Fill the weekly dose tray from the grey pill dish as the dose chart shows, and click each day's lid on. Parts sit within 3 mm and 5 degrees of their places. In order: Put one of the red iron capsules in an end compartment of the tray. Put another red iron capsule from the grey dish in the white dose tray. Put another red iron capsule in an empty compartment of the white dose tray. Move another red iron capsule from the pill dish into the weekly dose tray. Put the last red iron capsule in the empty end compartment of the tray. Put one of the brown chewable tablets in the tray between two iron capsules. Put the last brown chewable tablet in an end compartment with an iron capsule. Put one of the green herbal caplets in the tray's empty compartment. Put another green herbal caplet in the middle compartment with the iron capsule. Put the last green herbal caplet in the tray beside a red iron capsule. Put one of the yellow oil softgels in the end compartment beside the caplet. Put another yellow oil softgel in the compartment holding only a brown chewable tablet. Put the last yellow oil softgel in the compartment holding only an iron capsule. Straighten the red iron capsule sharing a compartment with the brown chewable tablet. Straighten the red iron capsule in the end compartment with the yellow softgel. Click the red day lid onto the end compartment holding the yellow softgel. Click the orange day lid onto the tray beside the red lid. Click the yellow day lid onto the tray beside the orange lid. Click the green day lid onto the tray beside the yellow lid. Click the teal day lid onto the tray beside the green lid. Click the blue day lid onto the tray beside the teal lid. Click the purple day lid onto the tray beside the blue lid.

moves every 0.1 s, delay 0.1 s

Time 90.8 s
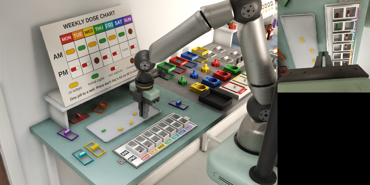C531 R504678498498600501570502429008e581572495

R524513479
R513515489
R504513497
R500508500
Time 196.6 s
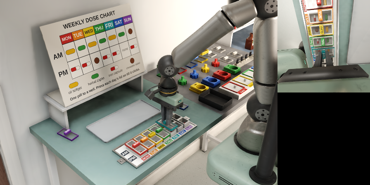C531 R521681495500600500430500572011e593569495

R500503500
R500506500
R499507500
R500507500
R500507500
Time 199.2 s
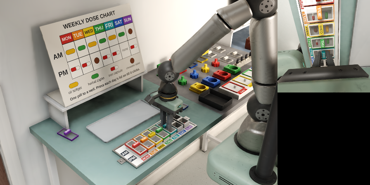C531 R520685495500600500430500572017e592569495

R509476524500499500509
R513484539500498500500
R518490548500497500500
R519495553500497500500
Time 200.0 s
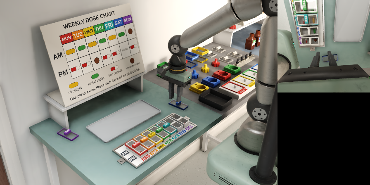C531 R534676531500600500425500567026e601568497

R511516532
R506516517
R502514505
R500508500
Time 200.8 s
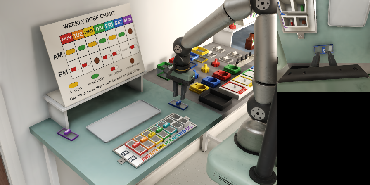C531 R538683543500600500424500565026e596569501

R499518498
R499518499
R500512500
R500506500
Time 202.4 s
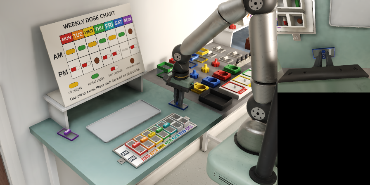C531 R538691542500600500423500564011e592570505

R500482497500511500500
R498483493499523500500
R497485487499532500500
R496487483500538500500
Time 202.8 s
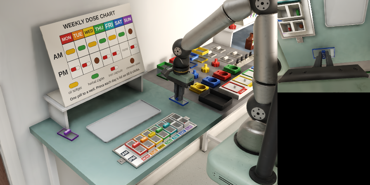C531 R537683540500600500441500581011e597568500

R496489482500541499500
R496491482500541500500
R495493482500541500500
R496494483499542500500
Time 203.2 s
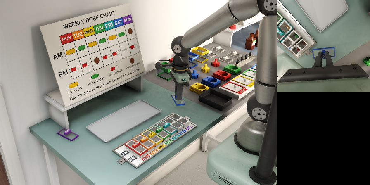C531 R536678534500600500490500599011e600568497

R496496484499542500500
R496496483500542500500
R496496483500541500500
R496497484499541500500
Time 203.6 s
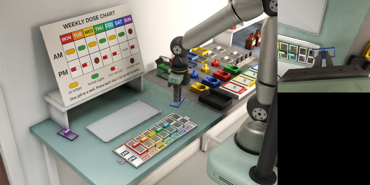C531 R533676525500600500557500582011e603568494

R496498484499542500500
R496498483500542500500
R496498482500541500500
R496499482500541500500
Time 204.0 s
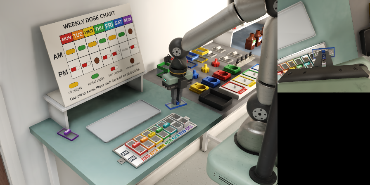C531 R532675518500600500595500532011e604568493

R496500482500542500500
R496500481500542500500
R495501479499542500500
R494503479499540500500
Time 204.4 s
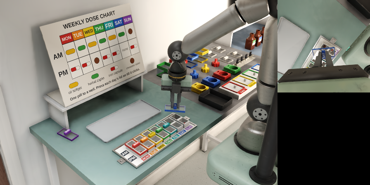C531 R530675509500600500596500470011e604568492

R495507482500535500500
R497511486500528500500
R499513493500517500500
R499512498
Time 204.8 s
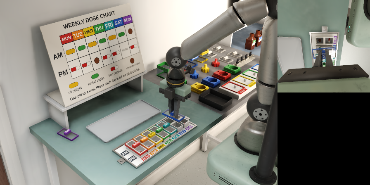C531 R528678503500600500573500432011e602568492

R500508500
hold
hold
hold
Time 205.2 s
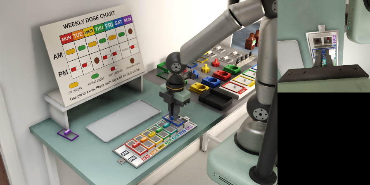C531 R528681502500600500570500428011e600568493

R500503500
R500506501
R500507501
R500506500
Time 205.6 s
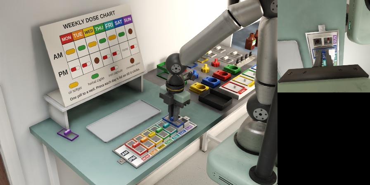C531 R528683503500600500570500428011e598568494

R500506500
R500505500
R500503500
hold
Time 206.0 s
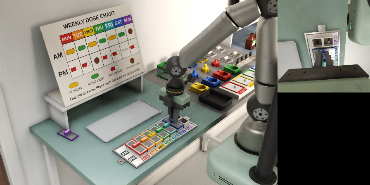C531 R528685503500600500570500428011e597568495

hold
R500500500500500500510
R500500500500500500506
hold
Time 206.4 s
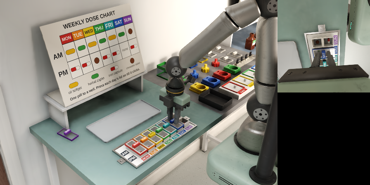C531 R528685502500600500570500428021e597568495

hold
hold
R500502500
R500506500
R500508500
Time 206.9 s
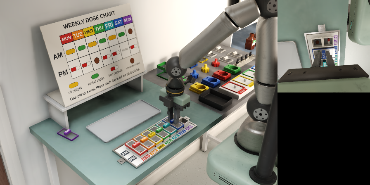C531 R528686502500600500570500428017e596568495

R500509500
R500511500
R500514500
R500515500
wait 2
R500498500
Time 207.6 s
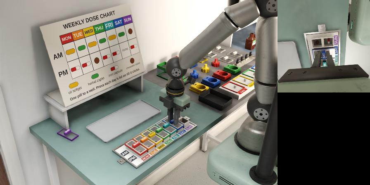C531 R528686502500600500570500428017e596568495

R500482500
R501472500
R500474500
R500486500
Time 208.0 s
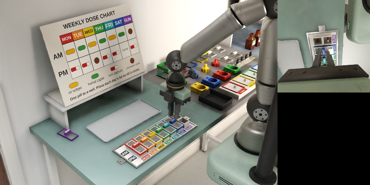C531 R528677502500600500570500428017e602568492

R500495500
hold
hold
B500501500
B500509500
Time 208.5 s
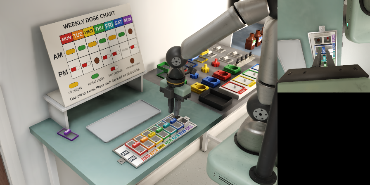C531 R528676502500600500570500428017e603568491

B500523500
B500538500
B499549500
B499554500
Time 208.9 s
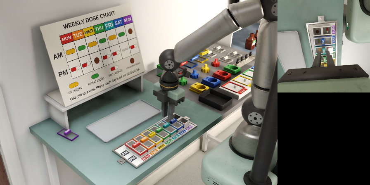C531 R520676494500600500570500428017e596568485

B500554500
B500548500
B500537500
B500521500
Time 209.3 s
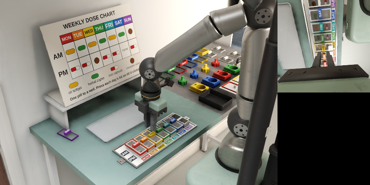C531 R502676477500600500570500428017e577568467

hold
hold
hold
hold
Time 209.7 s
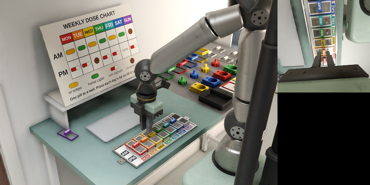C531 R501676477500600500570500428017e576568466

hold
R488500501502499498503
R473499502504497497504
R458500503506494494500
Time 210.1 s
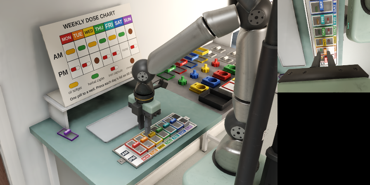C531 R496676477503600503571500430021e570568469

R449499503508493492500
R443500504511492491500
R444500505513490491504
R443501505514489491500
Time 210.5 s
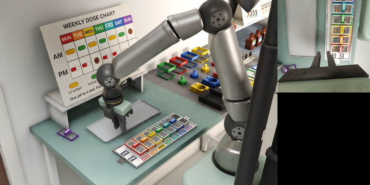C531 R472676479515597519580500439025e543576477

R442501506514489491500
R441502506515489491500
R441503507516490492504
R441504508515490493500
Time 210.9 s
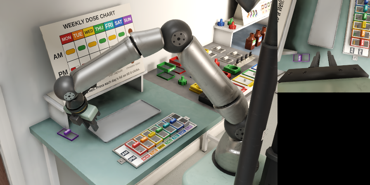C531 R450676482522589539587500451029e522588476

R444506510514490494500
R454510513511492495500
R467512513508495497500
R484511513504497499500
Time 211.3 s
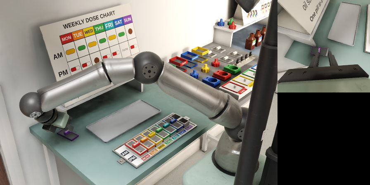C531 R428680486524578557592499461029e501611469

R497510509501498500503
R502506506
hold
hold
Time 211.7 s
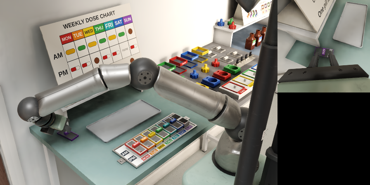C531 R426683489523577560593500464032e498616468

hold
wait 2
R500502502501507500500
R500505505501512500500
R501509507500509500500
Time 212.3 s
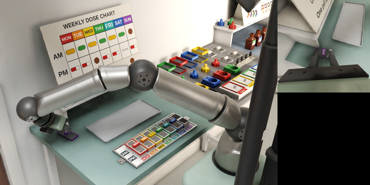C531 R426684490529576558589500455032e496619468

R504510509
R504510507
R503508505
R502504503
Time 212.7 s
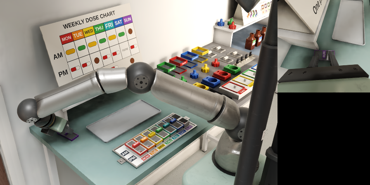C531 R427688493530576557588500453032e496620470

R501502502
R500501501
hold
R500500500500500500475
hold
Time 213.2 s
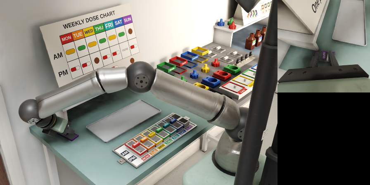C531 R427689494530577557588500453032e496620470

hold
hold
hold
R500500500500500500496
